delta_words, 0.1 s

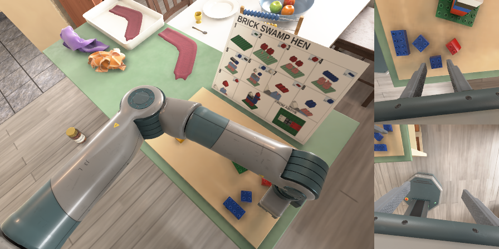R 153 405 -212, 0 100 0, 57 0 -82, 128. L 148 648 101, 0 100 0, 68 0 73, 50. Camera 1532, -13 86 49, 99 15 0

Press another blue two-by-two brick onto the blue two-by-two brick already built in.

R up 1 L right 1 down 6 near 3 ccw 1
